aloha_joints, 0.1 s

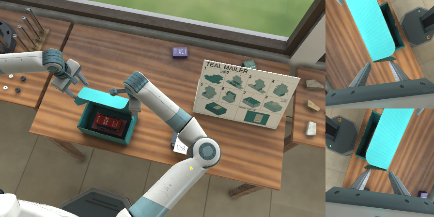R joints 87 34 -79 101 89 -92 -39, 624 -130 195, 5 12 -99, 96 26 8, 68. L joints 101 34 -101 100 99 -77 -41, 625 134 193, 4 -12 -99, -96 26 -7, 68. Torso joints 681. Base. Camera 198 -385 1368, 35 11 -93, 29 -96 0
[1.768, 0.598, -1.761, 1.752, 1.726, -1.340, -0.708, 0.53, 1.512, 0.594, -1.381, 1.763, 1.550, -1.603, -0.675, 0.53, 0.681, 0.000, 0.000, 0.000]

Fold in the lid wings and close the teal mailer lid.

[1.788, 0.607, -1.783, 1.946, 1.517, -1.260, -0.557, 0.53, 1.509, 0.607, -1.402, 1.949, 1.382, -1.547, -0.585, 0.53, 0.681, 0.000, 0.000, 0.000]
